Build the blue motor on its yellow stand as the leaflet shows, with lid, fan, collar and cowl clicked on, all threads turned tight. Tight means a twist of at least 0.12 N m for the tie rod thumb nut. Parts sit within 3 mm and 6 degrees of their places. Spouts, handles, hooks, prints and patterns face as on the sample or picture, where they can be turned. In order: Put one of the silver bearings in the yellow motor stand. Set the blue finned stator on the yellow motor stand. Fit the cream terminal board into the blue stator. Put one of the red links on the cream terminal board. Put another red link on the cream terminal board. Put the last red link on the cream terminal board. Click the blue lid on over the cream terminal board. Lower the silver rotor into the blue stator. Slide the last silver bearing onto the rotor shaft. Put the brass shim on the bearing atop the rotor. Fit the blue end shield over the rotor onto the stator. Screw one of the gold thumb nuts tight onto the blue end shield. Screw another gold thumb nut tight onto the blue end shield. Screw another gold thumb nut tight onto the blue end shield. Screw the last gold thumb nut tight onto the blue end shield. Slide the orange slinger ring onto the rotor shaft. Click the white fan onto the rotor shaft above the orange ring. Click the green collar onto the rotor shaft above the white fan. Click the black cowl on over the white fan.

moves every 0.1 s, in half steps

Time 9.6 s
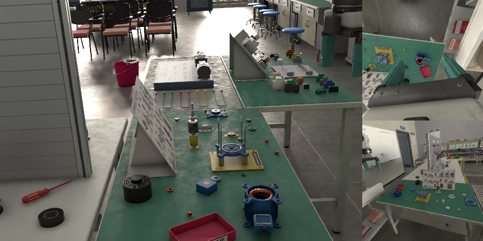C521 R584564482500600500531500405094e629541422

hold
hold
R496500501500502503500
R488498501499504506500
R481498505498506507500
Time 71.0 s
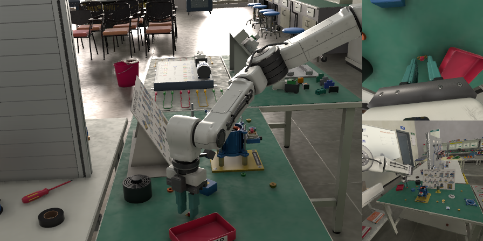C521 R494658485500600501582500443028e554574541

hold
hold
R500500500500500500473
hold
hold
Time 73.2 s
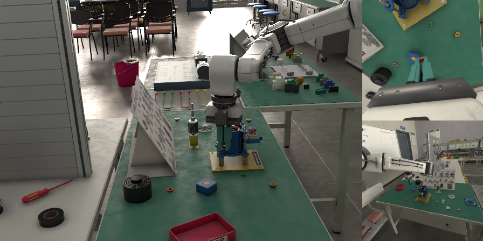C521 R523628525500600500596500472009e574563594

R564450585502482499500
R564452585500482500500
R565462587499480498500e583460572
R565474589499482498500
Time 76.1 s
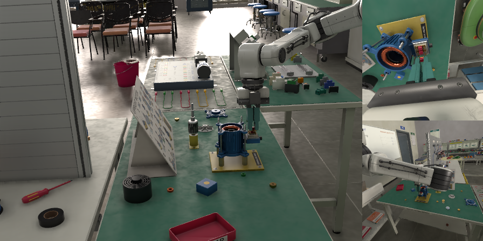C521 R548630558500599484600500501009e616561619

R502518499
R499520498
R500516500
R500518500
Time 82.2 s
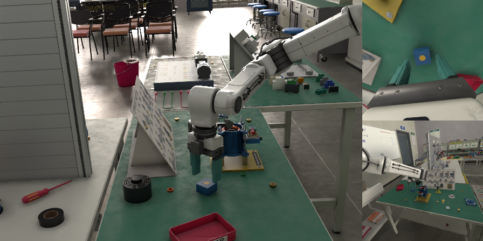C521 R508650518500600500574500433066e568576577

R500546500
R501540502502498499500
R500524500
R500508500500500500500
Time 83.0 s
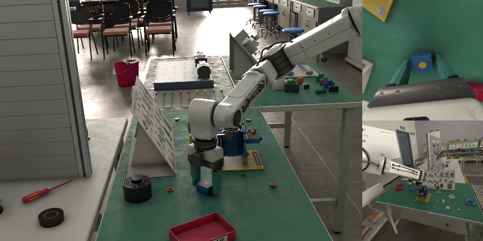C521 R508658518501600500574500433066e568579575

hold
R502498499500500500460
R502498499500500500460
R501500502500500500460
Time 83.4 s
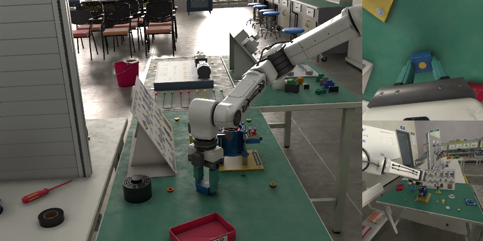C521 R508658518501600500574500433044e568579575

R500500500500500500490
R500498500500500500490
R500498500500500500490
hold
hold
hold
R500500500
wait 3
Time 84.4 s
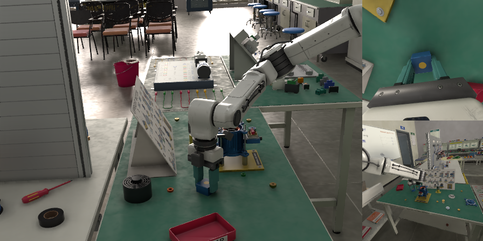C521 R508658518501600500574500433044e568579575

R509464510500508500500
R521430521500518500500
R535412540500524500500e526476561
R546418551499528498500e537476569
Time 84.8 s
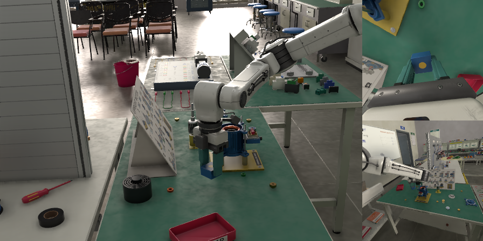C521 R513644524500600500565500424044e572576582

R550418558499532498500
R555418559499532498500
R555418559502532499500
R555420561502532499500
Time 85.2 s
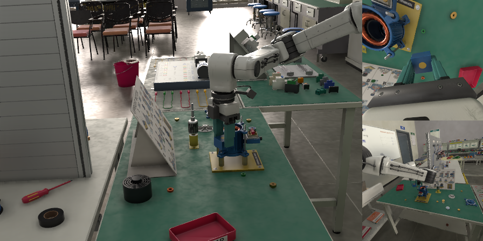C521 R523628536500600500546500411044e582573596

R556426563499530498500e554472557
R559434568499530498500e557448567
R565454575499532498500e571452567
R571480579499532498500e590480557
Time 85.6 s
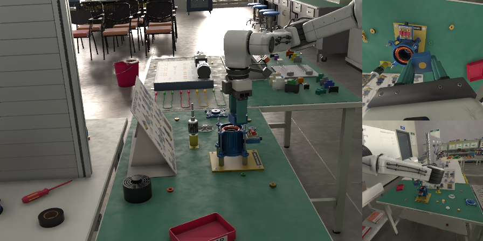C521 R536616550500600500525500403044e595565609

R572504581499532498500e603506545
R567524574501530498500e601518531
R544546550502528499500e574528512
R521558523500522500500e541532497
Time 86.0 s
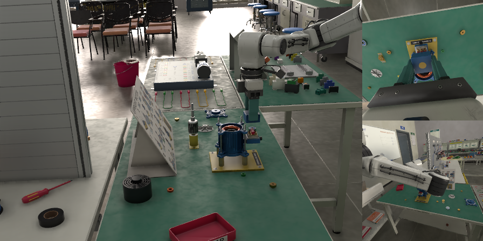C521 R547623563500600500505500400044e614568616

R506544505500512500500
hold
hold
hold
hold
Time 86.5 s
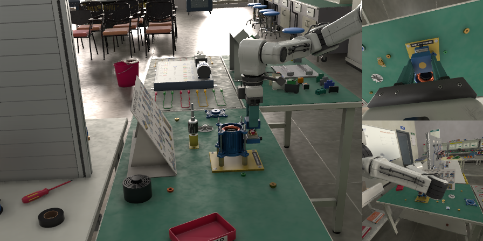C521 R548627563500600500501500400044e616571615

R502514499
R502530499
R502536499500502500500
R501534502
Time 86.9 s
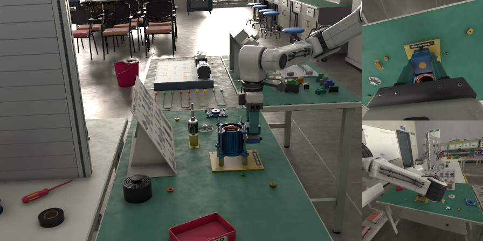C521 R548631563500600500501500400044e617574614

R500526500
R500520500
R500510500
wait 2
R501506502500500500510
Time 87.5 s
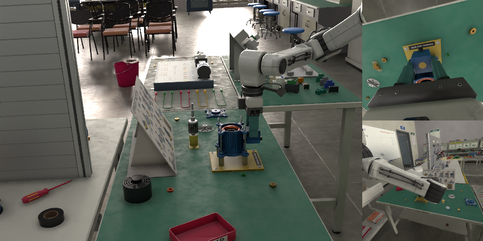C521 R548635563500600500500500400044e618575613

R501506502500500500508
hold
hold
R502500499
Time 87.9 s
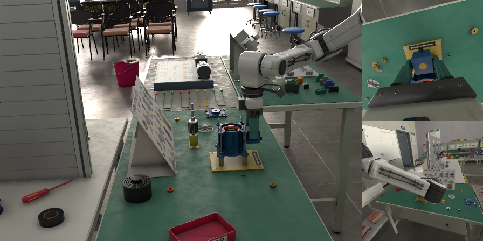C521 R548636563500600500500500400054e618576613

hold
R500486500
R500462500
R502458499500500500460
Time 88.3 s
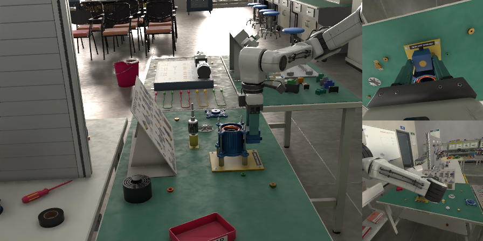C521 R548633563500600500500500400052e618575614

R500476500500500500460
R500494500500500500467
hold
hold
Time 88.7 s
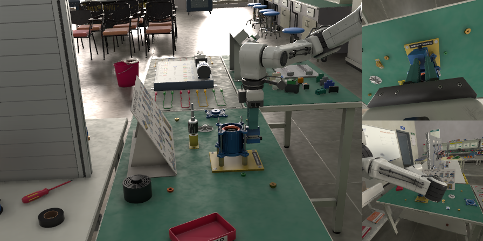C521 R548629562500600499501499400014e617573614

hold
hold
hold
R501508504
R501514504
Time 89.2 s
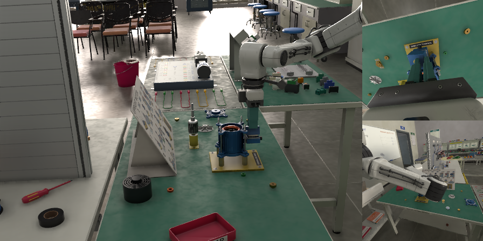C521 R548629562500600499501499400011e617573614

R499518504
hold
hold
hold
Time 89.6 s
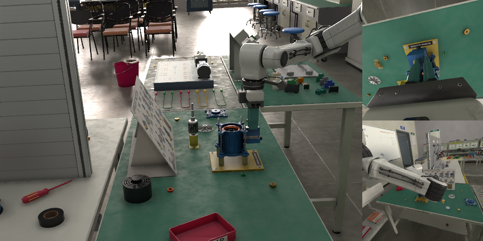C521 R548630562500600499501499400011e617574614

R501522510
R501530510
R499530513
hold
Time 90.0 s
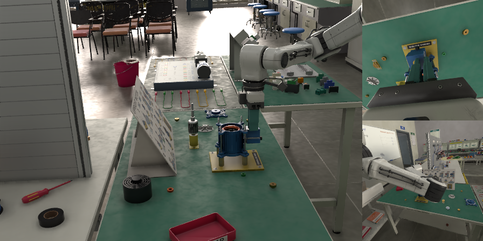C521 R548630561500600498501498400011e617574613

hold
R499528517
R499532517
hold
hold
R499534517
R499536517
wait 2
R498502501500500500500
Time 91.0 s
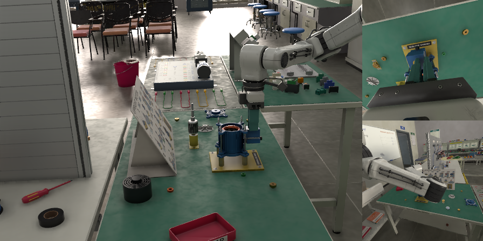C521 R548630561499600498501498400011e617575613

hold
hold
hold
hold
hold
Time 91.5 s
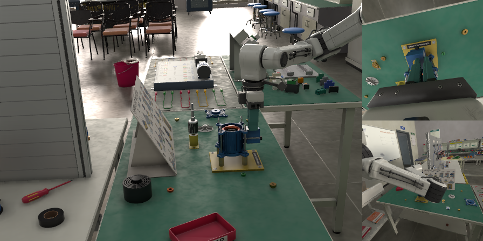C521 R548630561500600497502497400010e617575613

hold
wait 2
R501500502
R501498502500500500540
R501498502500500500540
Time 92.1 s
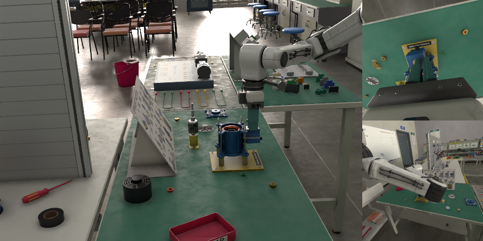C521 R548630561500600497502497400010e617575613

R501498502500500500540
R500500500500500500540
R500500500500500500534
hold
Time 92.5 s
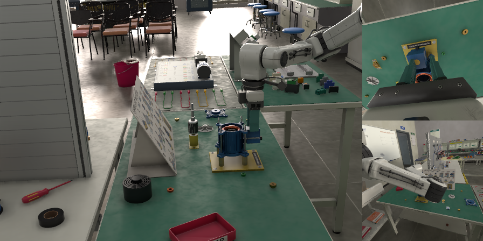C521 R548630561500600497502497400041e617575613

hold
hold
R500502500
R501512504
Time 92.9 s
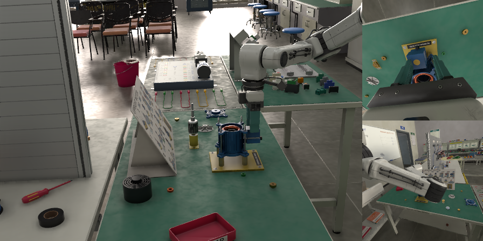C521 R548630561500600497502497400053e617575613

R501524510
R501528512
R501534510500500500488
R501534502498500499500
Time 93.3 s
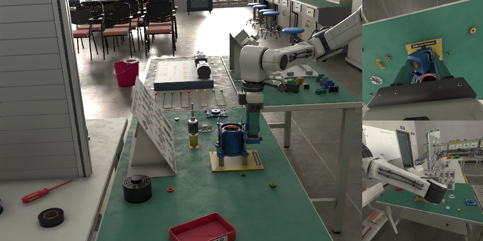C521 R548632565499600501500501400054e619575614

hold
hold
hold
hold
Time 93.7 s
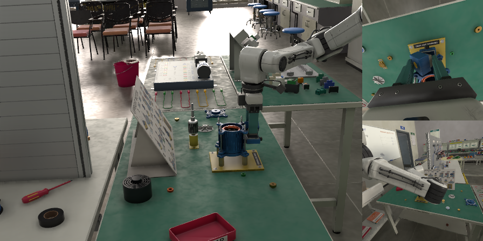C521 R548633567499600503500503400048e619575614

hold
hold
hold
hold
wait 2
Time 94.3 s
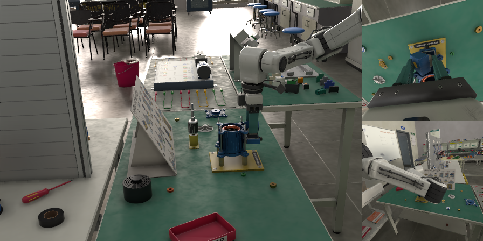C521 R548633567499600504500504400048e619575614

hold
hold
hold
hold
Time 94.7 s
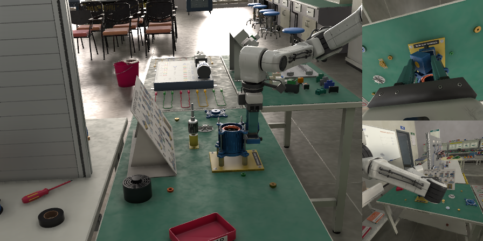C521 R548632566499600503500503400043e619574614

hold
hold
R501512475
R503502474
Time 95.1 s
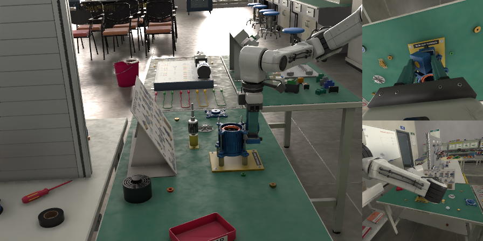C521 R548632566499600503500503400043e618574614

R502502477
hold
hold
hold
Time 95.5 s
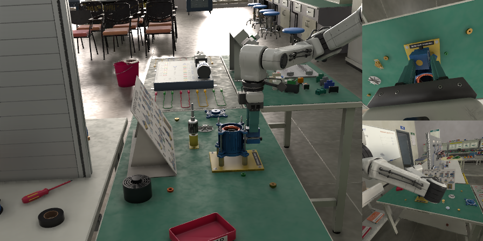C521 R548631563499600500501500400040e618575613

hold
R500500500500500500500 B500500500
hold
hold
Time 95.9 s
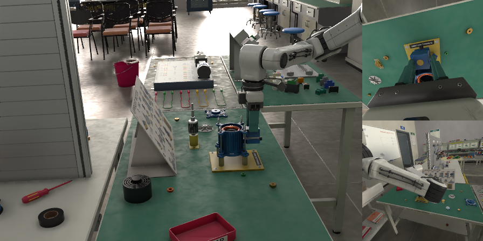C521 R548631563499600500501500400041e618575613

hold
hold
R500492500
R500486500
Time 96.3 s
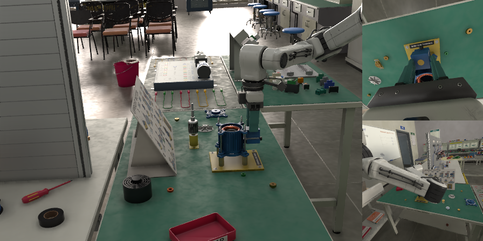C521 R548630563499600499501499400041e618575614

R500486500
hold
hold
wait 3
R499502498
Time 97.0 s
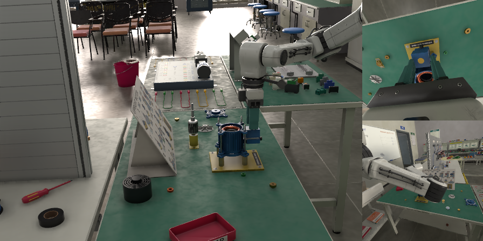C521 R548629563499600499501499400041e618574614

hold
hold
hold
R503506495
R504512493502500499500
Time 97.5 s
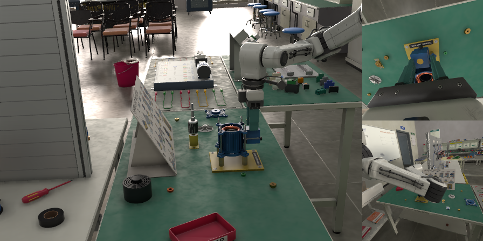C521 R548630562499600499501499400041e618574614

R505516490
R504516491501500498500
R502516493
R502520493
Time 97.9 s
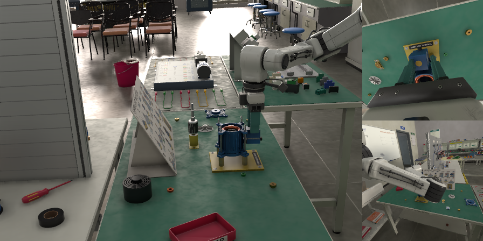C521 R549631562500600501501501400041e617575613

R502520493
R500520494
R500520494
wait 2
R500510494
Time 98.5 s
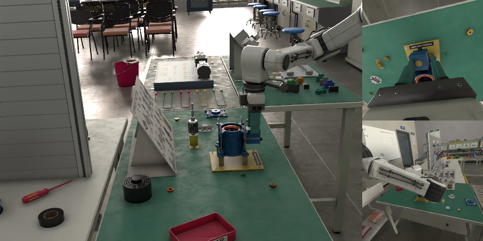C521 R549631562500600503501503400041e617575613

R500504494493498498511
R502502493
hold
R501504498
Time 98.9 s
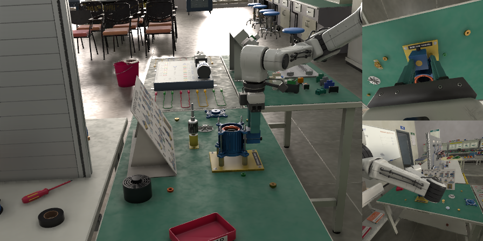C521 R549631561500600500502500400046e617575613

hold
hold
R501504502
R499498511500500500500
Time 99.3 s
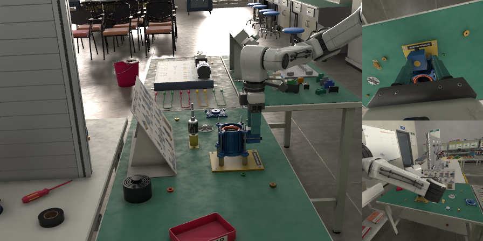C521 R549631560500600500502500400052e617575613

R497494518500500500460
R496494514500500500460
R497496505500500500460
hold
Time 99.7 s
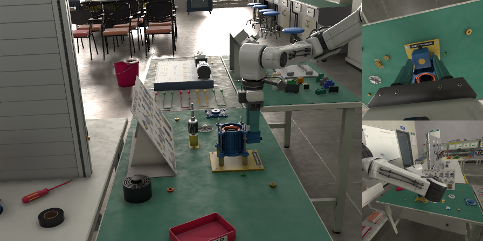C521 R548630563500600500502500400049e617574613

hold
R500500500500500500466
hold
hold
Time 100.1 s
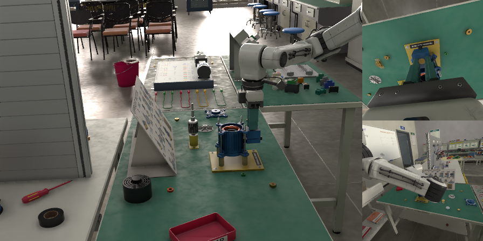C521 R548630563500600500502500400013e617574613

hold
hold
hold
R500506500
R500512500
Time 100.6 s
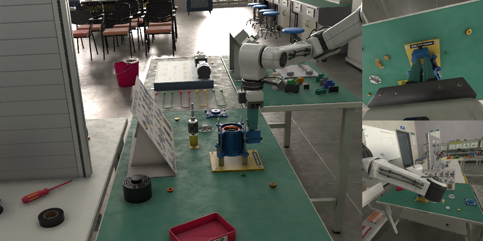C521 R548630563500600500502500400010e617575613

R500510500
hold
hold
R500514500
R500522500
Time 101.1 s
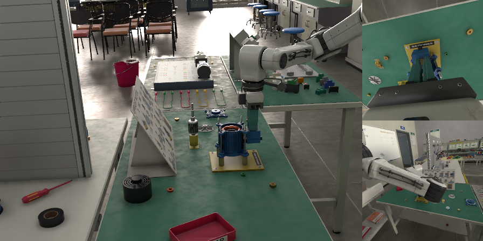C521 R548631563500600500502500400010e618575613

R500528500
R500534500
hold
R500534500
hold
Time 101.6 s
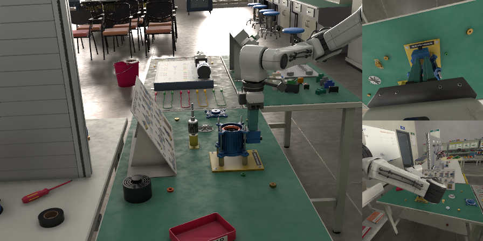C521 R548631563499600500501500400010e618575613

hold
R500526500
R500518500
R500510500
R500506500
R500504500
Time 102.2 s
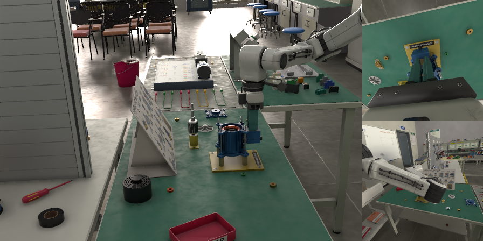C521 R548631563500600500501500400010e618575613

hold
hold
R500500500
R502496499500500500540
R502496499500500500540
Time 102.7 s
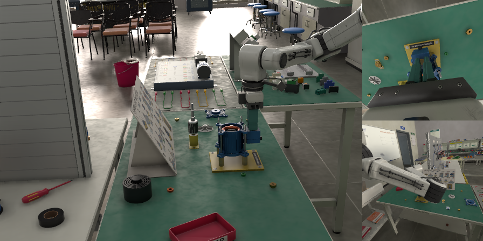C521 R548631563500600500501500400010e618575613

R500498500500500500540
R500500500500500500540
R500500500500500500535
hold
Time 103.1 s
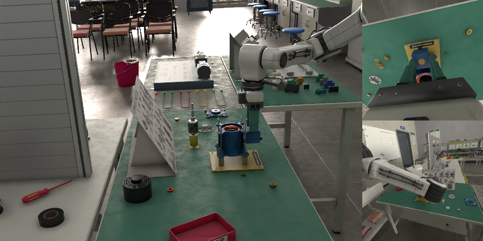C521 R548630563500600500501500400036e618575613

hold
hold
R500502500
R500516500
